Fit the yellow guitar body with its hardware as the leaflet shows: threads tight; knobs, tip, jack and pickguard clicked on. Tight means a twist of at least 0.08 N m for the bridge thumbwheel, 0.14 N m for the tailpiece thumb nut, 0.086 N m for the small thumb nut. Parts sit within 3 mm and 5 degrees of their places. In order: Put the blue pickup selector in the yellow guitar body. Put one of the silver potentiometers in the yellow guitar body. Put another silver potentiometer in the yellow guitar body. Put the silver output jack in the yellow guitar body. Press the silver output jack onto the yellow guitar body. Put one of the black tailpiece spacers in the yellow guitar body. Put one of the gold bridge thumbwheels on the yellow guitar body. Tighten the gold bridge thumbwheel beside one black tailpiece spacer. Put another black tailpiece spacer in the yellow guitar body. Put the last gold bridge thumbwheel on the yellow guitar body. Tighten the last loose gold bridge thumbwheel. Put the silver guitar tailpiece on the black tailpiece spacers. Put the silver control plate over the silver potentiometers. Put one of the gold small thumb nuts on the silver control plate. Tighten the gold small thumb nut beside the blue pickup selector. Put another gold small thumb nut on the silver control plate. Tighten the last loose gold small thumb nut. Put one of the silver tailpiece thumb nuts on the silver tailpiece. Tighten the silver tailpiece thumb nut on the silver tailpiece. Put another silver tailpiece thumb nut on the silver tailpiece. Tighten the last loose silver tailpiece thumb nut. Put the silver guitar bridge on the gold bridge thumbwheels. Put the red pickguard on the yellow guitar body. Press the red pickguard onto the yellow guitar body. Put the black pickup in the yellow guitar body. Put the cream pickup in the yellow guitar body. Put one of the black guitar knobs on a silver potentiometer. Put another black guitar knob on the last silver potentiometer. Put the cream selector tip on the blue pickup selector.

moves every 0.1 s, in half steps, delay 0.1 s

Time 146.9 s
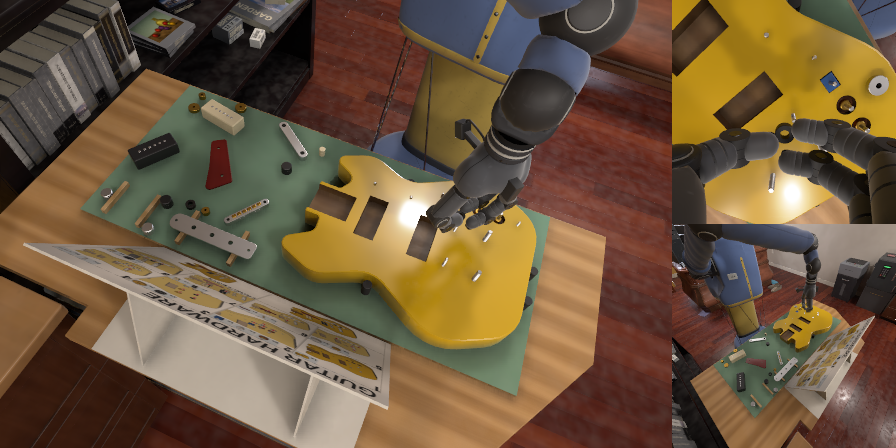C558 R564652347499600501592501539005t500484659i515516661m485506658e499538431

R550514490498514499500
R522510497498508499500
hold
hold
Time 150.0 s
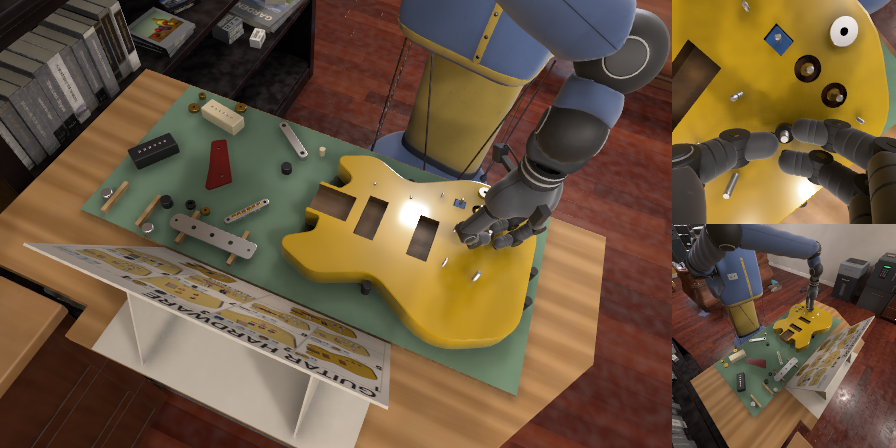C558 R576662345499600500596501527005t500483659i515516661m485506658e506546423

R501508503
R502508501
R502508501
R502506501
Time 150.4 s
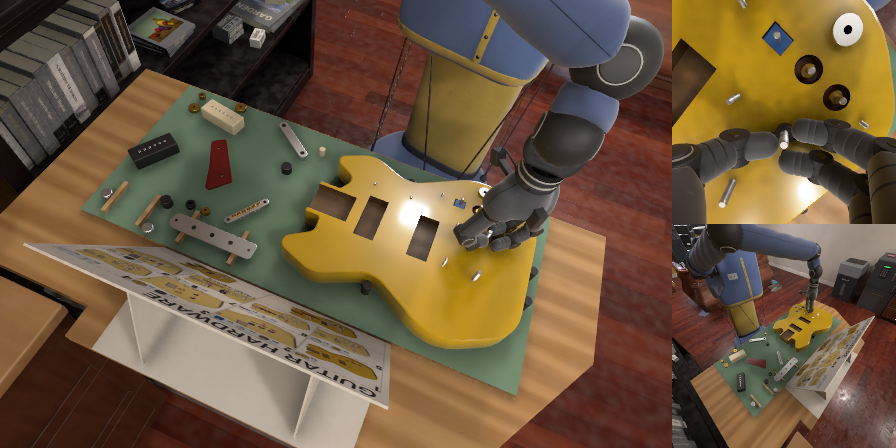C558 R576664345499600500596501527005t500483659i515516661m485506658e505547423

R502498501
hold
hold
hold
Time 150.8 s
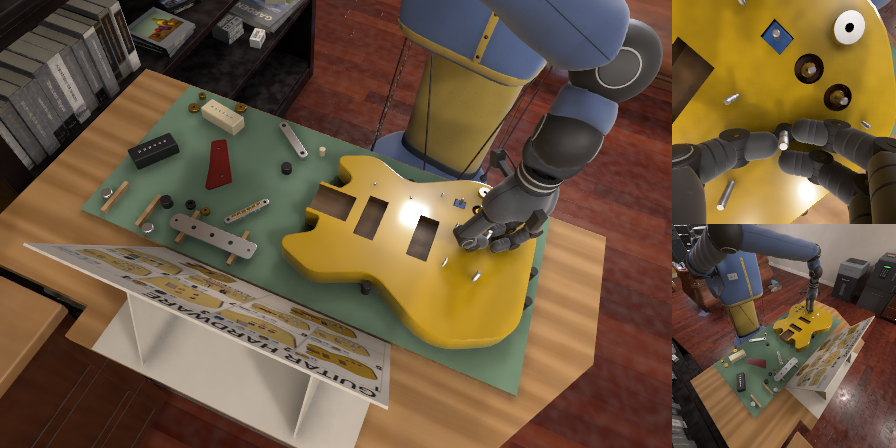C558 R576665345499600500596501527005t500483659i515516660m485506658e505548422

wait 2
R501498503t500505498
Rt500502499i500496498
Rt500499500i500501500
R502498501t500498500i500502500m500502500
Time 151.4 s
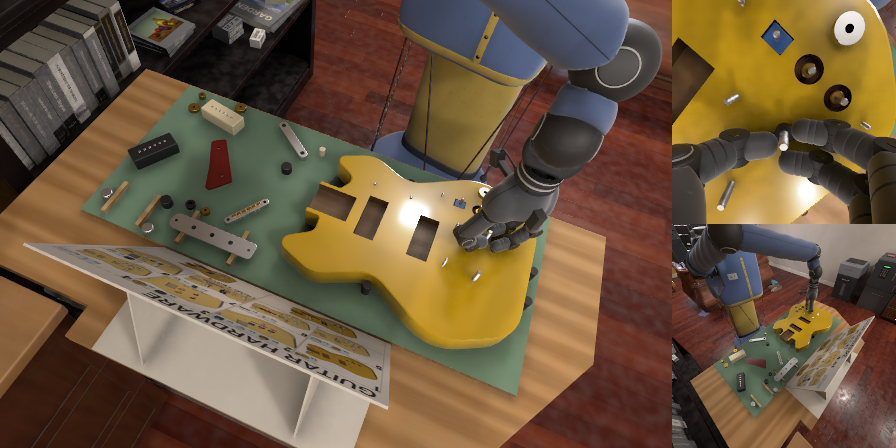C558 R576665345499600500596501527005t500483659i515516660m485506658e505548422

R502496501t500497500i500503500m500503500
R502492501t500496500i500504500m500506500
R502488501t500494500i500507500m500513502
R502486501i500504500m500512502
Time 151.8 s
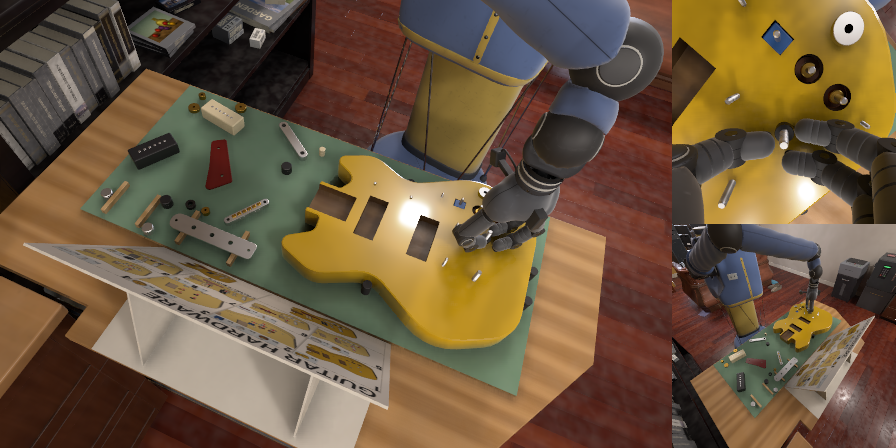C558 R576664345499600500596501527013t500479659i515519660m485511658e505547423

R501482503m500509502
R498464506
R488448511500496500500m500502500
R460450530500482500500
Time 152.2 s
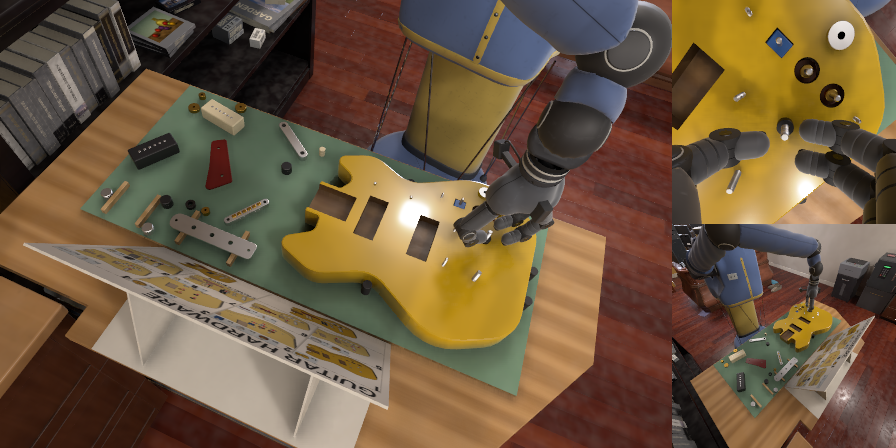C558 R576659345499600500596501527024t500475659i515522661m485521660e505545424

R430462554502466501500t500501499m500501500e436460554
R410478568503456499500e420464565
R405490572503452499500e414472569
R401498576502452501500e413478571
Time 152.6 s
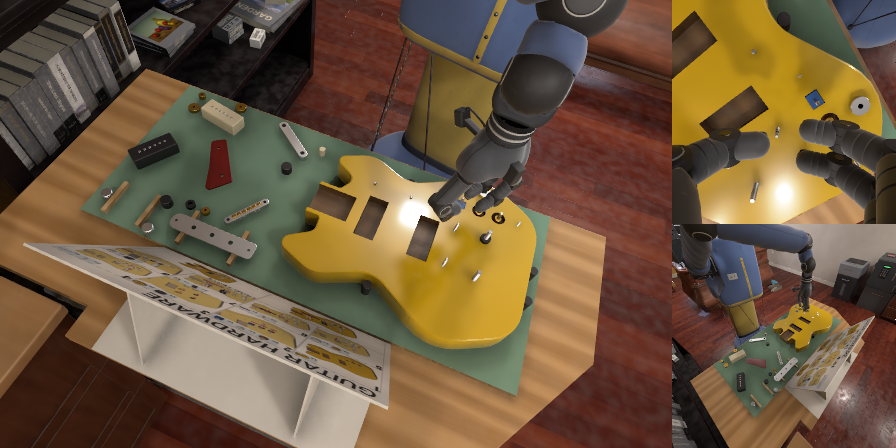C558 R561652357500600500586500551024t500476658i515522661m485522660e494536434

R405498572502454501500e419480573
R404498574502452501500e422482577
R406498573502452501500e426484578
R405498572502454501500e429486581
